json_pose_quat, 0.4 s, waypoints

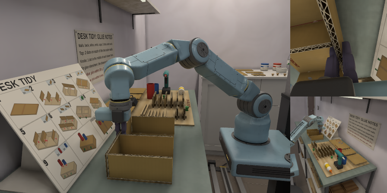R 569 403 918, 0 0 -100, 100 3 0, 6. Base. Camera 381 976 1205, 18 -95 -26, -98 -18 -3
{"arm": {"position": [0.569, 0.403, 0.918], "rotation": [0.000, 0.696, 0.718, 0.002], "gripper": 0.006}, "base": [0.000, 0.000, 0.000]}

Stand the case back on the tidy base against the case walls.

{"arm": {"position": [0.569, 0.403, 0.917], "gripper": 0.017}}
